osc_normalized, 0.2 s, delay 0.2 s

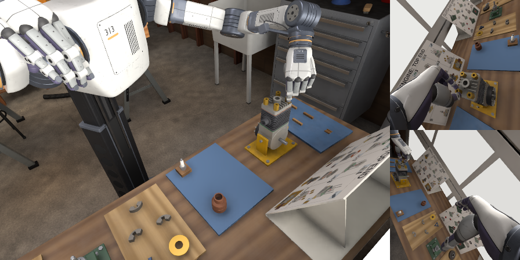R 293 -344 494, 0 0 -100, 100 0 0, 96, tips 15 -12 123, 21 106 124, 4 106 125, -13 107 122, -28 104 102. L 617 87 216, 0 0 -100, -22 98 0, 1, tips 15 -35 124, 16 -58 125, 7 -44 65, -10 -41 58, -21 -41 52. Base. Camera 659 -577 668, -37 65 -67, 91 41 -10

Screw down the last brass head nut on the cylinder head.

[0.000, 0.000, 0.000, 0.000, 0.000, 0.000, -1.00, 0.000, 0.000, 0.000, 0.000, 0.000, 0.000, 0.000, 0.000, 0.000, 0.000, 0.000, 0.000, 0.000, 0.000, 0.000, 0.003, 0.001, 0.002, -0.001, 0.000, -0.058, 0.99, 0.000, 0.000, 0.000, 0.000, 0.000, 0.000, 0.000, -0.004, -0.006, -0.006, -0.005, -0.004, 0.000, 0.000, 0.000, 0.000, 0.000, 0.000]
